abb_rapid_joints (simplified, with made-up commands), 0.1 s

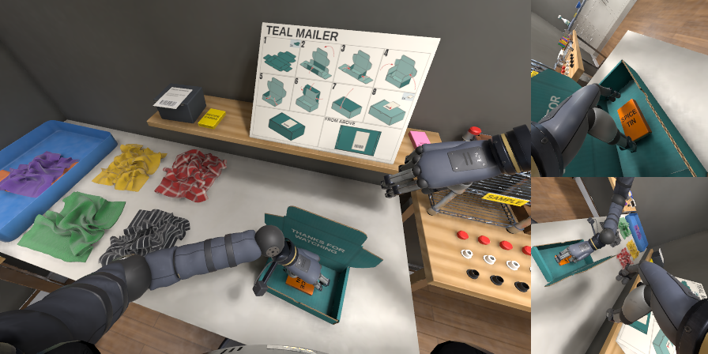R joints 5 71 17 130 107 -82 -56, 378 -287 392, 34 0 -94, 0 100 0, 61, tips 15 9 124, 24 85 125, 6 85 125, -10 40 66, -21 39 60. L joints 32 15 -77 98 55 -58 -46, 301 -112 55, 12 -7 -99, 41 91 -1, 95, tips 15 8 124, 23 -102 126, 6 -102 126, -10 -41 65, -22 -40 58. Torso joints 830. Base. Head 0 50. Camera 127 0 736, 64 0 -77, 0 -100 0
T_ROB_R: MoveAbsJ [4.8,70.8,17.5,129.6,107.3,-81.9,-56.2], v10, fine, tool0;
T_ROB_R: g_MoveTo 60.7;
T_ROB_R: Set_thumb [15.0,8.9,124.2];
T_ROB_R: Set_index [23.7,84.6,125.3];
T_ROB_R: Set_middle [6.3,84.6,125.2];
T_ROB_R: Set_ring [-9.8,40.3,66.2];
T_ROB_R: Set_little [-21.1,38.9,59.7];
T_ROB_L: MoveAbsJ [32.4,14.6,-77.5,97.8,54.8,-57.5,-46.5], v10, fine, tool0;
T_ROB_L: g_MoveTo 95.2;
T_ROB_L: Set_thumb [14.6,8.2,124.2];
T_ROB_L: Set_index [23.4,-101.9,125.5];
T_ROB_L: Set_middle [6.3,-102.1,125.6];
T_ROB_L: Set_ring [-9.7,-41.2,64.8];
T_ROB_L: Set_little [-21.9,-39.7,57.7];
Set_torso [829.8];
Set_base [0.0,0.0,0.0];
Set_head [0.0,50.4];

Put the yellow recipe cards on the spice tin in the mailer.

T_ROB_R: Set_thumb [15.1,9.0,124.3];
T_ROB_R: Set_index [23.8,84.7,125.1];
T_ROB_R: Set_middle [6.3,84.6,125.1];
T_ROB_R: Set_ring [-9.9,40.1,66.1];
T_ROB_R: Set_little [-20.9,38.8,59.7];
T_ROB_L: MoveAbsJ [34.0,15.3,-76.5,103.4,54.6,-61.6,-42.1], v300, fine, tool0;
T_ROB_L: g_MoveTo 94.8;
T_ROB_L: Set_thumb [14.7,8.2,124.6];
T_ROB_L: Set_index [23.3,-101.0,125.6];
T_ROB_L: Set_middle [6.2,-101.7,125.6];
T_ROB_L: Set_ring [-9.7,-40.2,65.2];
T_ROB_L: Set_little [-21.7,-39.8,59.1];
Set_base [0.1,0.0,0.0];
Set_head [-0.1,50.3];
